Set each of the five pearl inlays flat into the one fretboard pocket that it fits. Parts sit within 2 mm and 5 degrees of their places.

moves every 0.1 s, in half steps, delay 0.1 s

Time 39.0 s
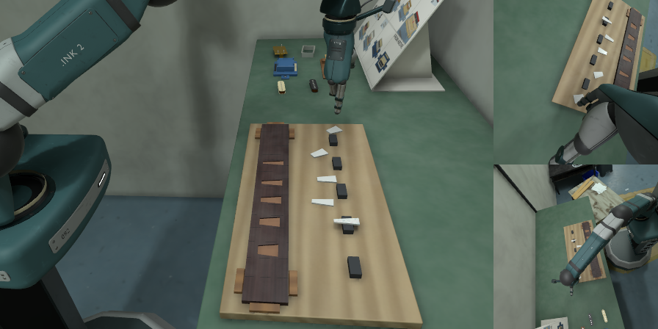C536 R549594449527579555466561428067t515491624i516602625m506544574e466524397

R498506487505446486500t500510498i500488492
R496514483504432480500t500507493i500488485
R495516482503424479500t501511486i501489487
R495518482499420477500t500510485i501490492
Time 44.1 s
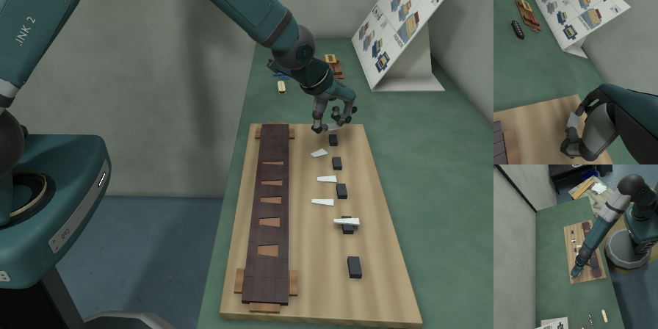C536 R538609424501600499590500543014t517526607i518567608m506544563e450499380

R453492395497514500500
R453494395497514500500
R452496394499516502500
R452496394499518502500
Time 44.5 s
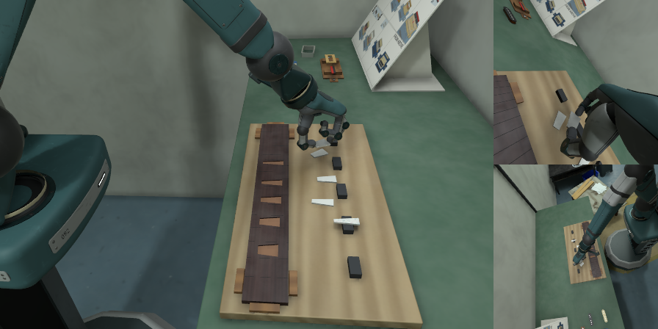C536 R529607403501600498594500534015t517526607i518567608m506545563e441492371

R452498394499518502500
R453498393497520500500
R453500393497520500500
R453502393497522500500
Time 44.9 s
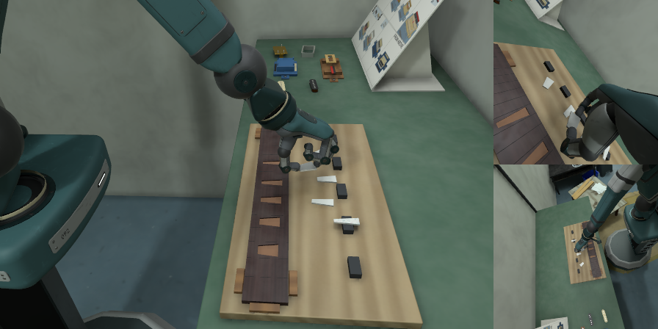C536 R519606383501600497598500520015t517526607i518567608m506545563e432488364

R453502393497524503500
R453504390497524503500
R453506390497526500500
R453510390497526500500
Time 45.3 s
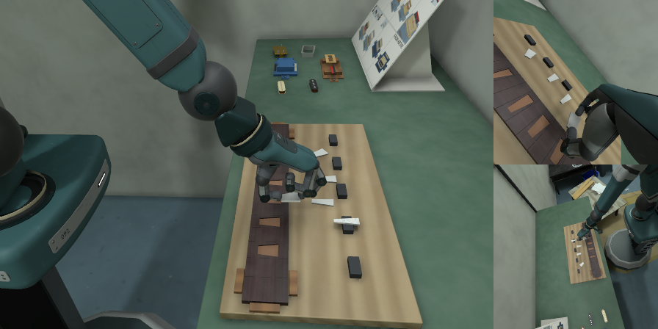C536 R510606362500600496600501504015t517526607i518567608m506545563e425485359

R458514402497524500500
R467516423499520502500
R478516449499512502500
R491516471499506502500
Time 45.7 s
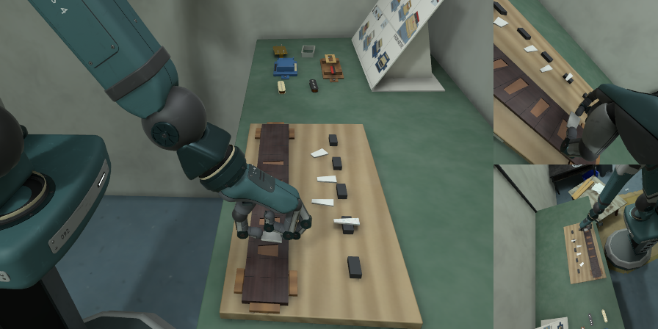C536 R502608345499600496599501488015t517526607i518567608m506545563e423485356

R498512487
R500508494
hold
hold
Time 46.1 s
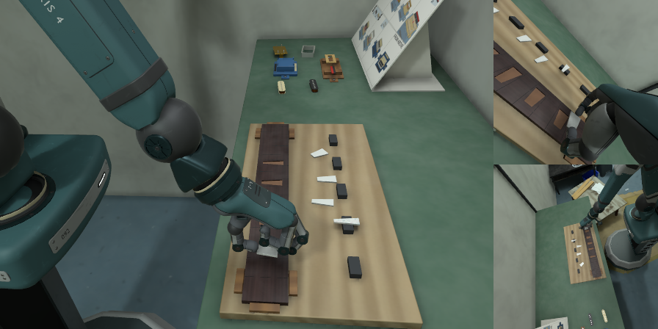C536 R502610343498600495599501487015t517526607i518567608m506545563e424485355

R501502498
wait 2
R503504505500498497500
R505506512500498494500
R507510519500496494500
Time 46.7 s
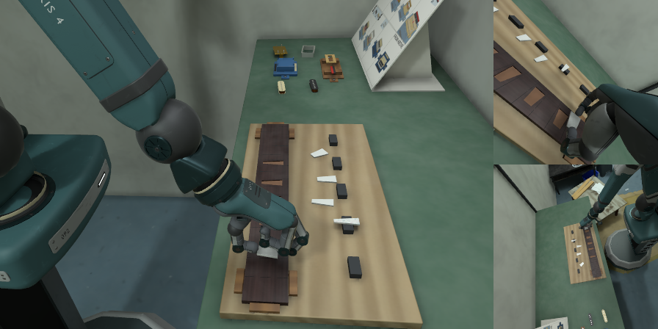C536 R502610344500600495599500488015t517526607i518567608m506545563e425485356

R507514519500496494500
R507518514
R503518508
R502512504501500498500
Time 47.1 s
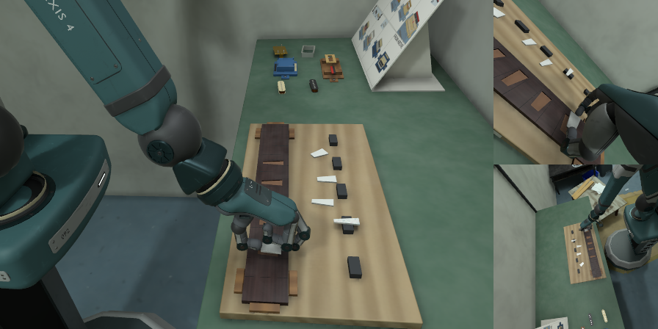C536 R503613347503600495599497490015t517526607i518567608m506545563e429486356

hold
hold
hold
Rt500502499i500496498
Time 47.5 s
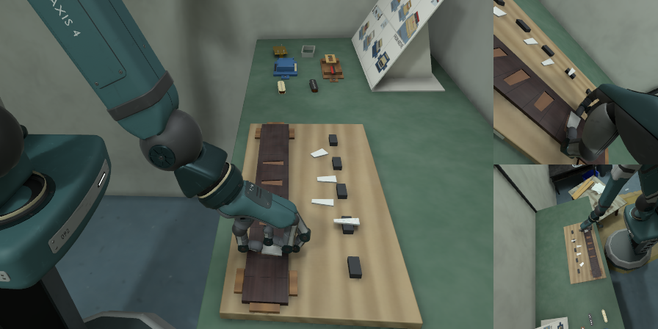C536 R504614347503600495599496490015t517526607i518567608m506545563e429486356

Rt500499500i500499500
Rt500498500i500502500
Rt499495501i500505500
Rt499496500i499506500m500499502
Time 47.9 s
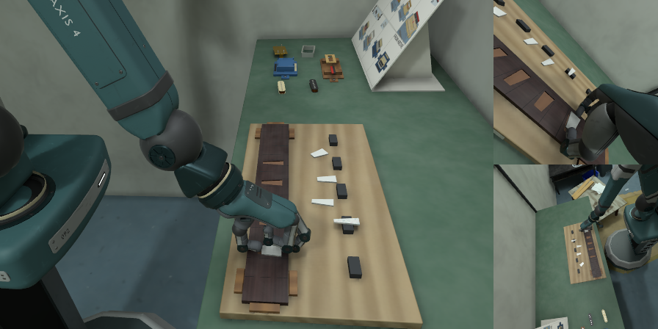C536 R504614347503600495599496490018t517524607i517569608m506545563e429486356

Rm500499506
hold
Rm500500506
R498502499m500500505
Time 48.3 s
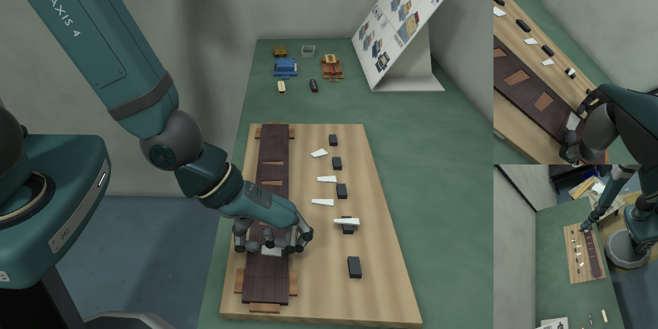C536 R504614347503600495599496490022t516521607i517573608m506544569e429486356

R497502500m500500505
R494504500500500503500
R493504502500500506500
R492504501502500507500
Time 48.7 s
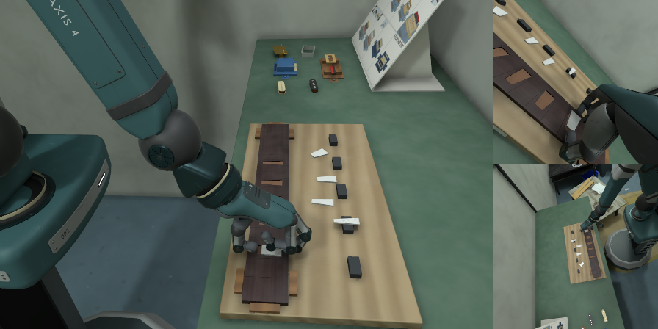C536 R503614347502600495599497490022t516521607i517573608m506544574e429486356

R492504501502500507500i500499500
R492504501500500506500
R493504499i500499500
R494504500500500503500
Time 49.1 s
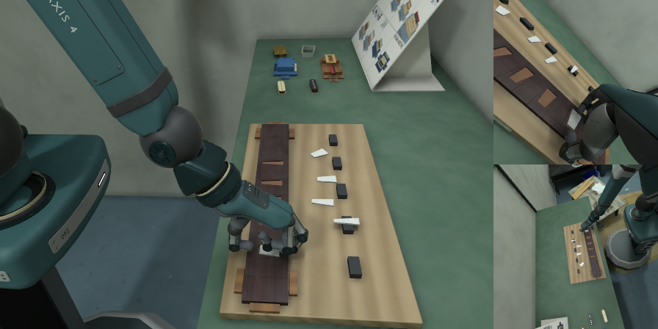C536 R501614347498600496599501490022t516521607i517572607m506544574e428486356

hold
R500502500
R501500498
R503492500
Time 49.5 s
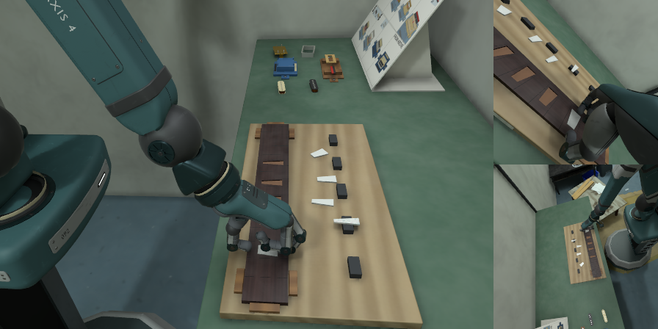C536 R501614347497600496599502490022t516521607i517572607m506544574e427486356

R506482500
R503476500
R501476498
R500484500
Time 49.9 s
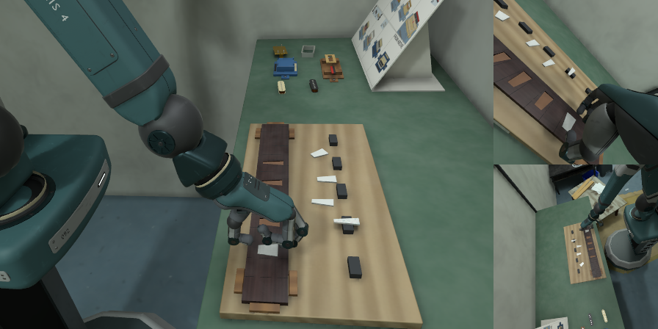C536 R501609347497600496599502490021t516521607i517572608m506544574e423485357

hold
hold
hold
R503498500t499496500i499505500
R509494502
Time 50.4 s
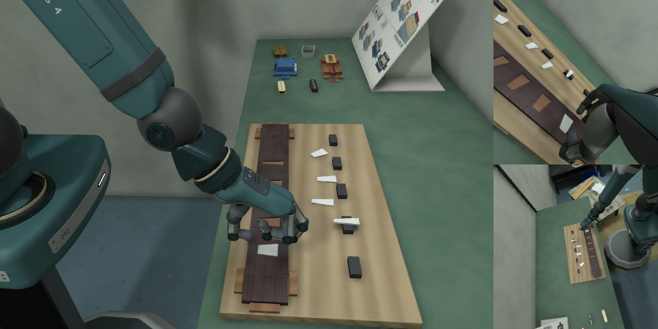C536 R501608347497600496599502490022t516521607i517572608m506544574e422484357

R529488509501498498500t500497500
R551488518504498498500
R576494529506498500500
R595500538507498498500
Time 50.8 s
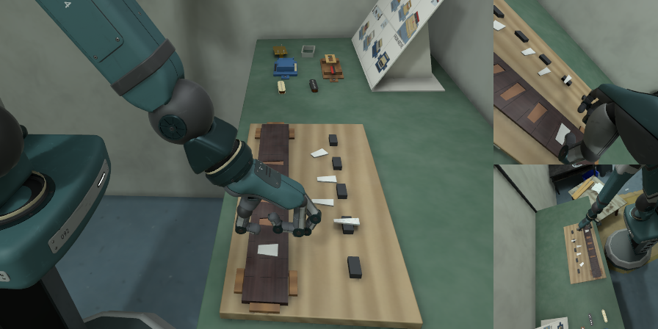C536 R509605350498600498600502491028t516517607i516577608m506544574e426486357

R603508540507498495500
R602516539507500495500
R581522531507500495500
R558524525
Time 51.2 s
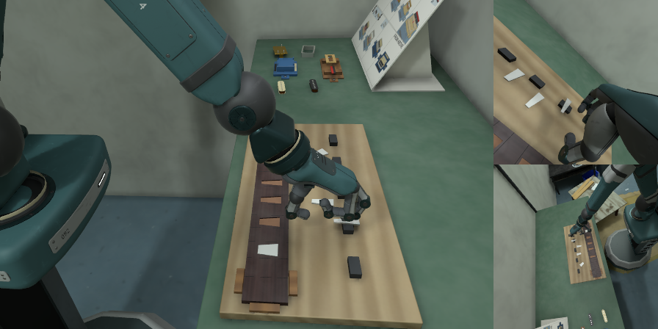C536 R529607358499600503600501492028t516517607i516577608m506544574e442491358

R531520514503500497500
R512516508
hold
hold
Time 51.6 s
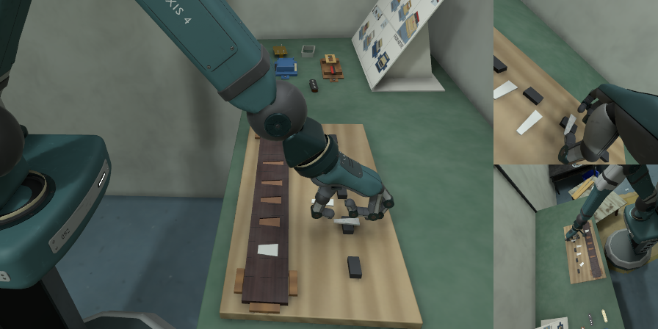C536 R534611360500600504600500492028t516517607i516577608m506544574e446494358

hold
R500508500
R498512499
R498514499
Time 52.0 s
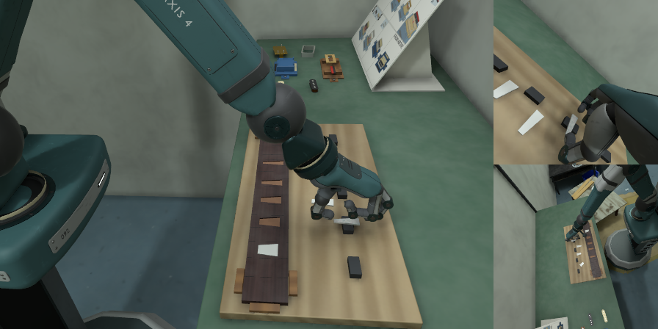C536 R534612361500600504600500492028t516517607i516577608m506544574e447494358

R500514500
R500510500
hold
hold
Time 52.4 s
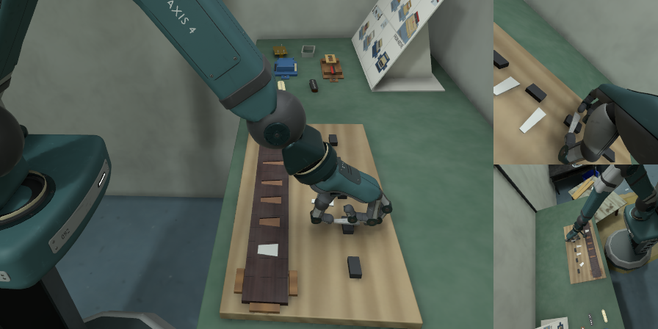C536 R534613360500600504600500492028t516517607i516577608m506544574e448495358

Rt501505500i501495500
hold
Ri501495500
Rt500502500i500495500
Rt500498500i500499500
Rt499500499i500498499m500500499
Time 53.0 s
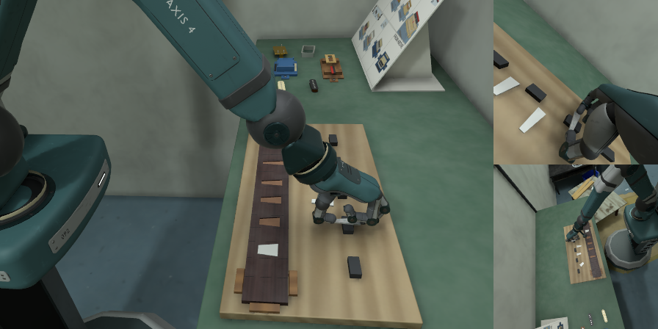C536 R534613360500600504600500492021t517521607i517571608m506544574e448495358

Rt500503498i501497498m500500497
Rt500503499i500498499
Rt501505499i501495499m500500497
Rm500500497
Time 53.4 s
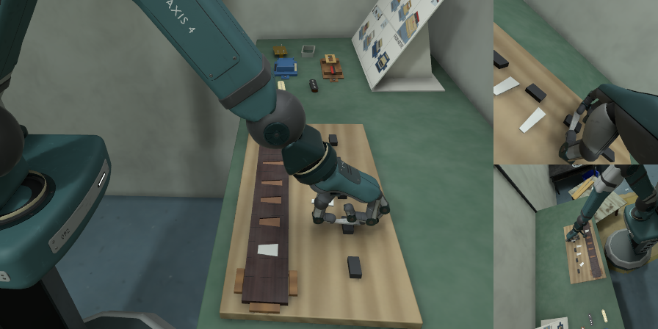C536 R534613360500600504600500492021t517521606i517571607m506544571e448495358

Rt500505499i501493499m500500497
Rt500506498i501493498m500500497
R499498502
R496492505501502498500m500500497
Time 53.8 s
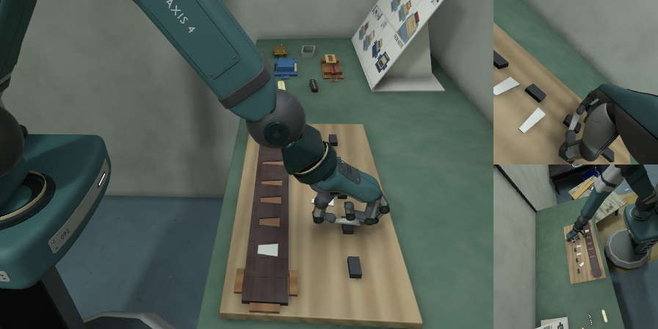C536 R534613360500600504600500492021t517521607i517571608m506544567e447495358

R485480524505502497500
R468474546510504498500m500500497
R453474568514504496500
R445480584518504497500
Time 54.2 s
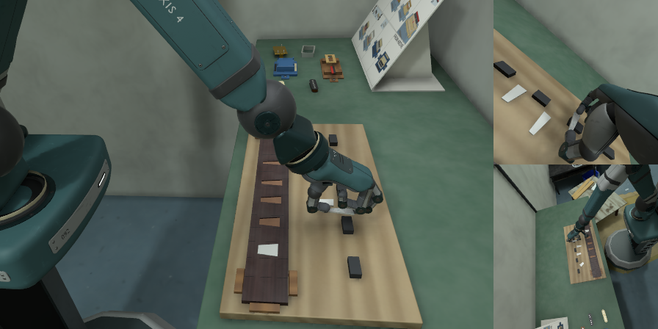C536 R530609367502600509599499490021t517521607i517571608m506544564e440491361

R440488593520504496500m500501499
R438494595521502497500
R438500595521500497500
R441506595521500500500
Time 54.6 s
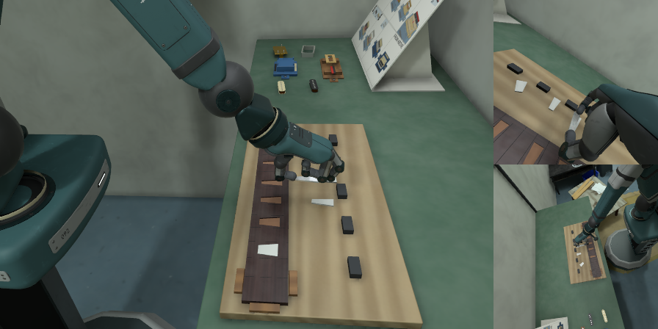C536 R517606385505597522599498487022t517521607i517571608m506545563e431487365

R447516584518498500500
R458522567514498502500
R476522540510498501500
R491516519
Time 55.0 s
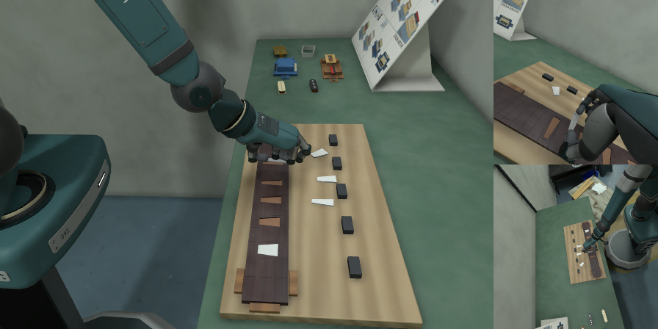C536 R508608398505594532599499488022t517521607i517571608m506545563e430487367

R496512507
R499506504
hold
hold
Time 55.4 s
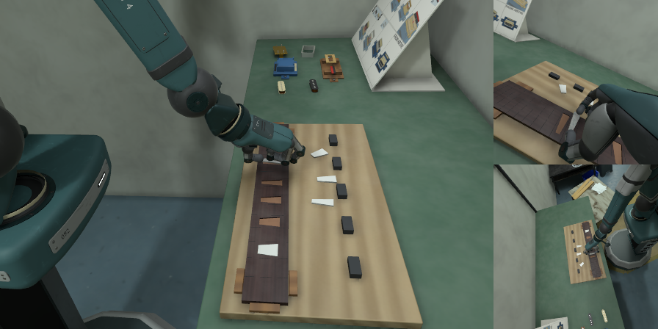C536 R507610401505594534599499488022t517521607i517571608m506545563e432488369

R503504505
R505506512500498500500
R507512517500496500500
R508516518500496497500
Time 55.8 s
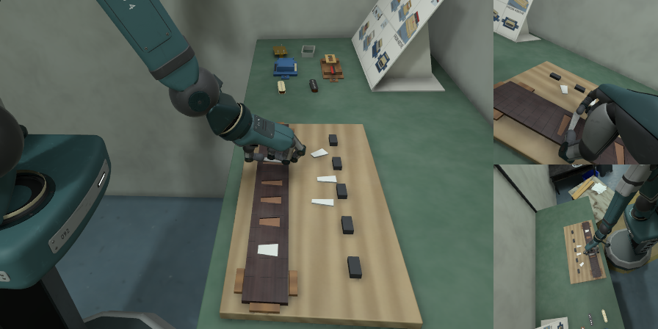C536 R508611402504594534599500489022t517521607i517571608m506545563e433488370

R507518514500496497500
R503516508
R499512502
hold
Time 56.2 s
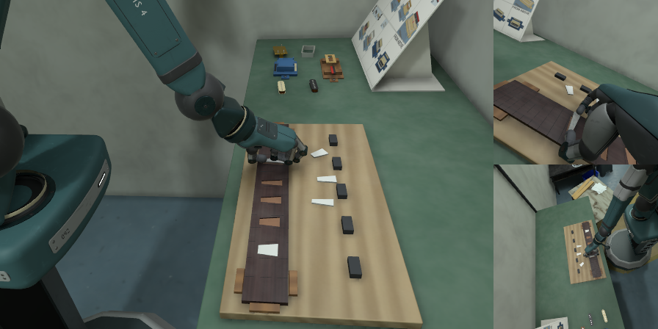C536 R509614405505594534600498491022t517521607i517571608m506545563e437490371

hold
R500504500
Rt499504499i501494498
Rt500501500i500498500
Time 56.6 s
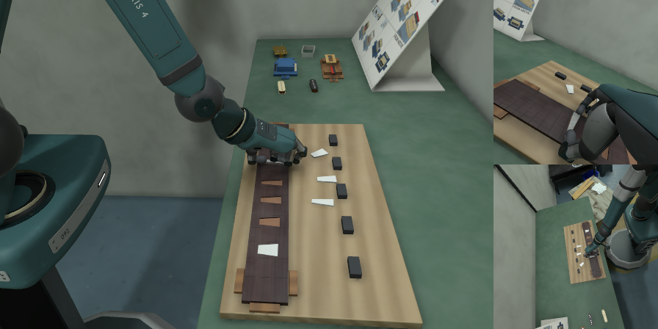C536 R509614405505594534600498491022t517521607i517571608m506545563e437490371

Rt500499500i500501500
Rt499496500i500503500
Rt499495501i500506500
Rt499495501
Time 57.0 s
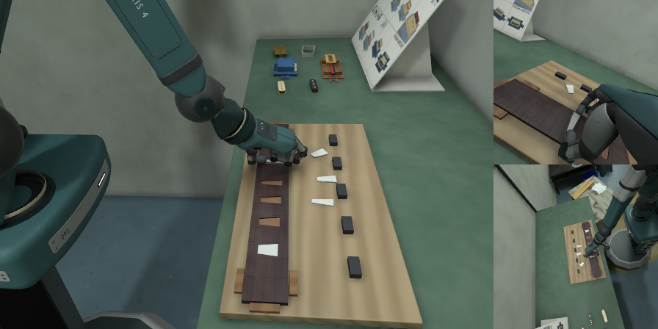C536 R509614405505594534600498491023t517520606i517572608m506545563e437490371

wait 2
Rt499497500
Rt498497500
R497504500499500502500t499497500
R493504499499500504500t500497500
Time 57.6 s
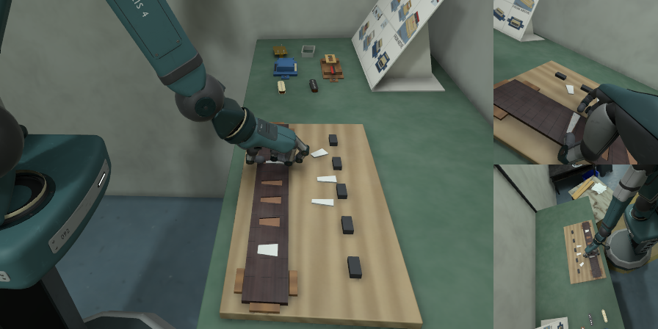C536 R509614405504594534600499491029t516517607i517577608m506545563e436490371

R490506499t500497500
R489506501499498504500t500497500
R489506501
R492506501i499499500
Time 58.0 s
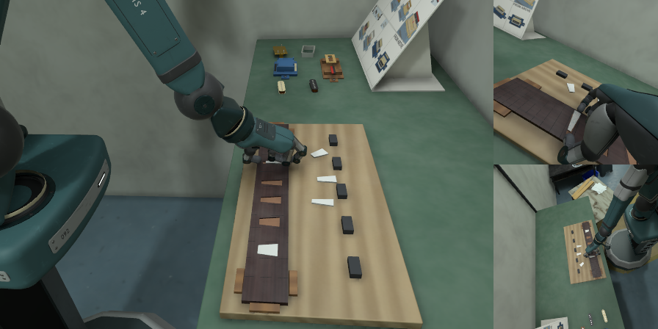C536 R507614405501594534600501492031t517515607i517577608m506545563e435489371

R494506500500500503500
hold
R498504499499500502500t501502499
R498502499
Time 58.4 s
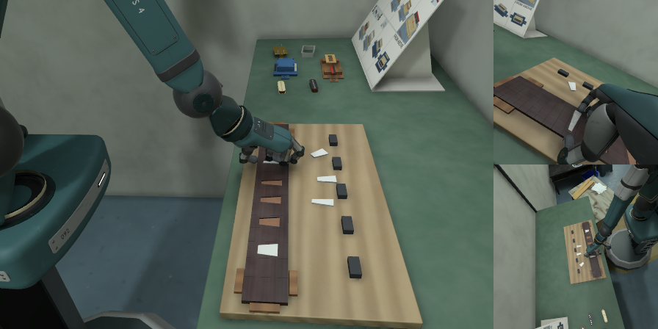C536 R506614405500594533600502492032t516514608i516577608m506545563e435489371

R500498500
R503488500t500501500
R506478500i500501500m500500502
R503476500t499500500m500499505
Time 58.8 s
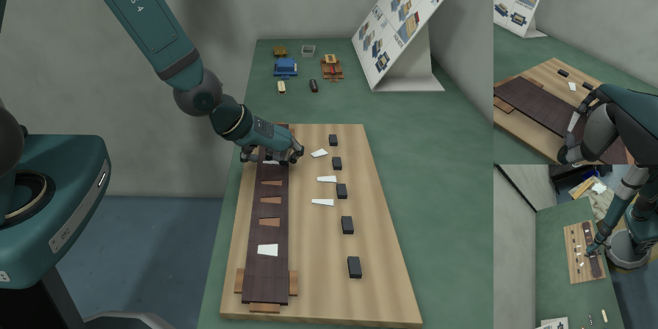C536 R506612405500594533600503492029t517516607i516576608m506545563e433488370

R500480500t499500500m500500506
R500488500m500500506
Rm500500506
hold
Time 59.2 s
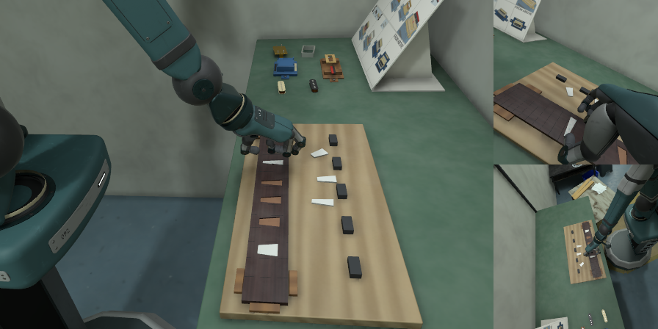C536 R506608405500594533600502492029t516516607i516577608m506544570e430487369

Rm500499503
Rt500504500i500496500
R502498501t500505499i500496499
R509492502497496500500t500503500i500497500
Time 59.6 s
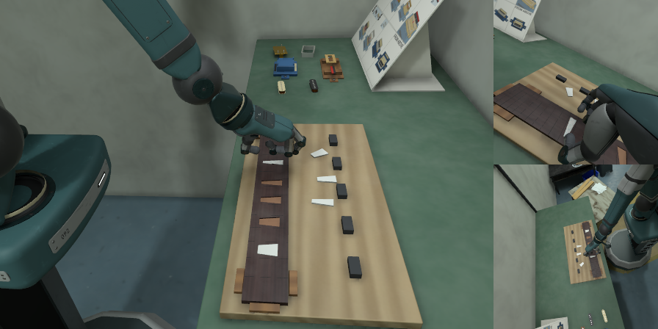C536 R506608405500594533600503492026t516518607i516575608m506543574e430487369

R523488507489486498500t500504499i500496499m500500499
R538490512483478495500t501500500i500499500m500501500
R546496517478472494500t500502499i500496499m500500499
R551502518477470496500t500499500i500501500m500500501
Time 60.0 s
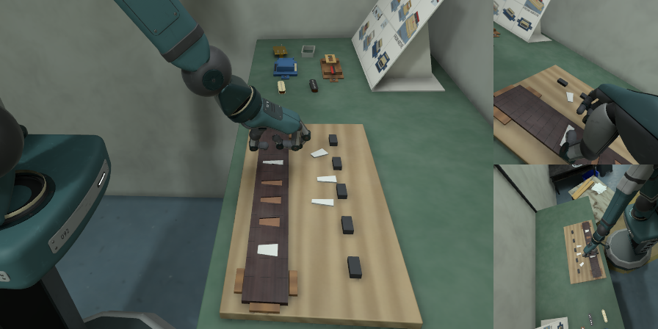C536 R512606406499597525600500503021t517522606i517572607m506544574e432488370

R552506519476468495500
R552510519477468493500
R551514518477468493500
R549518517478468494500
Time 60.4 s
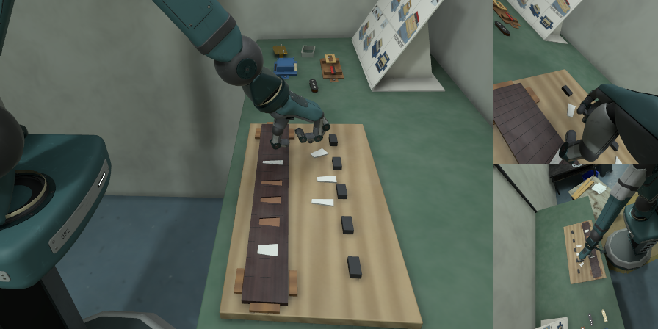C536 R522607410499600508597499526022t516521606i517573607m506543575e441492374

R545524515480470496500
R538528515483476495500
R523526510490484496500
R510520504
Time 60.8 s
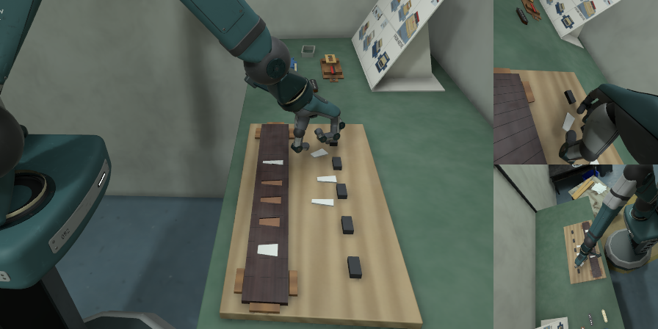C536 R531612412502600494590501544022t516521606i517573607m506543575e448497377

R500512500
hold
hold
hold
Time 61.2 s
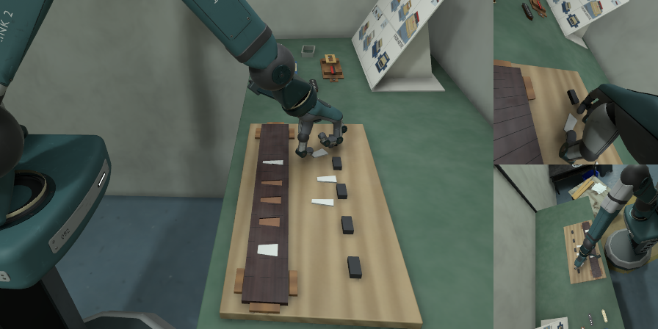C536 R532613413503600493589500545022t516521606i517573607m506543575e449498377

R500506500
R501512498
R501514498
R501514498
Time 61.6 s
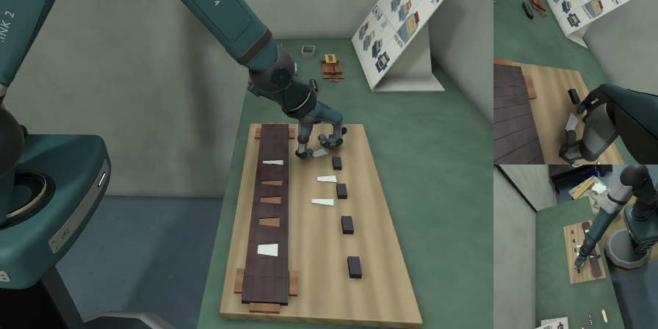C536 R532615412503600493589500545022t516521606i517573607m506543575e450498378

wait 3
R498506499i500501501
hold
hold
R500506500t501505500i500496500
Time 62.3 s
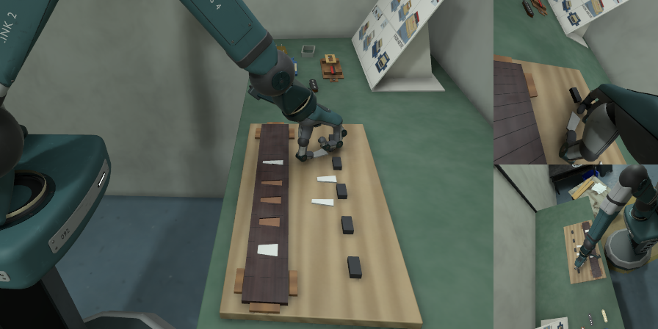C536 R532616412503600494589500545022t516521606i517573607m506543575e450499378

hold
Ri501496500
Ri500496501
Rt500501500i500496501
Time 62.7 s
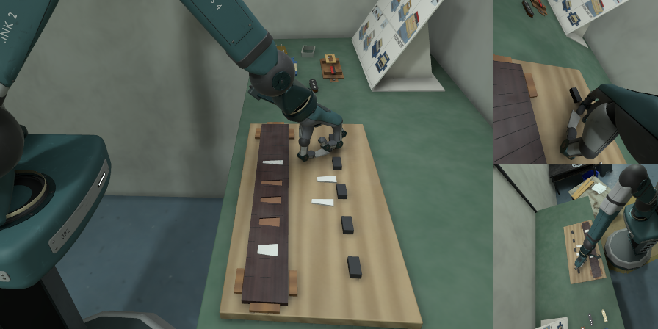C536 R532616413503600494589500545016t517525606i517569607m506543575e451499378

Rt500498500i500499500m500500499
Rt499501499i500498499m500500498
Rt500504498i501497498m500500497
Ri500496499m500500497
Rt501505499i501494499m500500497
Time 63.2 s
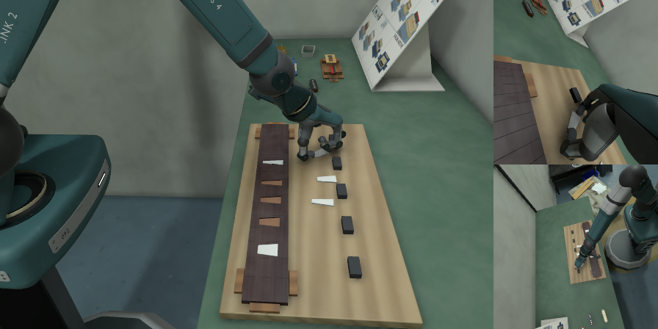C536 R532616412503600494589500545016t517525606i517569607m506544572e451499378

Rt500505499m500500497
Rm500500497
Rm500500497
R498502499
